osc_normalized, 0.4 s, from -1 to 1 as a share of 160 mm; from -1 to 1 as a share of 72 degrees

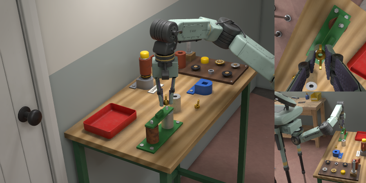R 575 330 143, 1 1 -100, 80 60 1, 19. Base. Camera -223 1352 867, 59 -65 -47, -76 -64 -7

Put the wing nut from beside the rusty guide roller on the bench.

[-0.034, -0.551, -0.309, 0.000, 0.000, 0.000, 1.00, 0.000, 0.000, 0.000]
